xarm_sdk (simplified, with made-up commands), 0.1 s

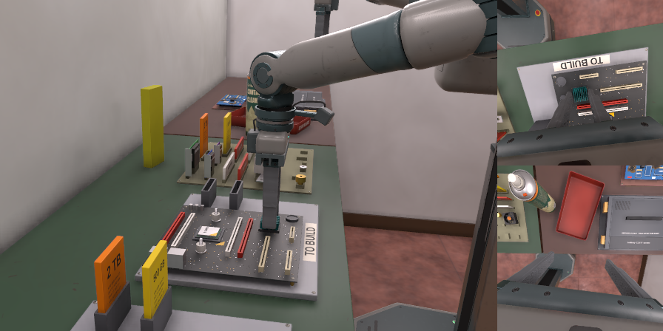R 475 -296 271, 0 0 -100, 0 -100 0, 128. L 431 569 42, -1 0 -100, -13 99 0, 38. Base. Camera 266 1342 411, 25 -91 -33, -96 -27 3
right.set_servo_cartesian([474.7, -295.8, 270.7, 180.0, 0.1, 0.0])
right.set_gripper_position(850)
left.set_servo_cartesian([430.7, 569.3, 42.1, -179.9, -0.5, -172.4])
left.set_gripper_position(256)
base.move(0.0, 0.0, 0.0)

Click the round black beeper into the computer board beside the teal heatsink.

right.set_servo_cartesian([474.8, -295.8, 270.4, 180.0, 0.2, 0.0])
left.set_servo_cartesian([431.8, 563.4, 70.8, -179.9, -0.5, -172.4])
base.move(0.0, -0.1, 0.0)
